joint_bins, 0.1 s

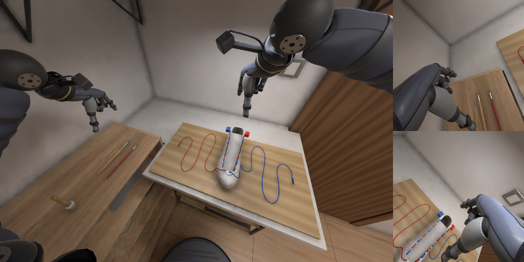R joints 111 38 -79 113 -101 96 -106, 493 -107 1194, 0 0 -100, 100 0 0, 72, tips 15 -12 123, 16 105 124, 6 44 74, -10 40 67, -22 39 60. L joints 47 67 -13 121 69 -100 34, 470 357 1122, 0 0 -100, -100 0 0, 72, tips 15 12 123, 15 -105 124, 6 -44 75, -10 -40 66, -21 -39 60. Torso joints 698. Base. Camera 132 7 1413, 71 6 -70, 8 -100 0

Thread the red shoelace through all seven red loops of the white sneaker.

128 128 128 128 128 128 128 191 128 128 128 128 128 128 128 128 128 128 128 128 128 128 128 128 128 128 128 128 128 128 191 128 128 128 128 128 128 128 128 128 128 128 128 128 128 128 128 128 128 117
